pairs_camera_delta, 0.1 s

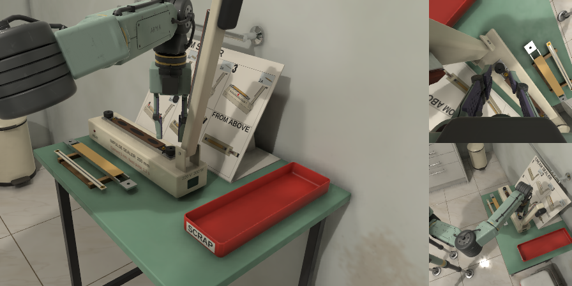R -98 -28 832, -6 89 44, -99 -2 -10, 35. Base. Camera 477, 5 -90 -44

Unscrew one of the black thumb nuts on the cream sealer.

position x=+1 y=+2 z=+0 rotation rx=+0.3 ry=+0.6 rz=-0.1 | base forward=+0 left=+0 turn_left=+0.0
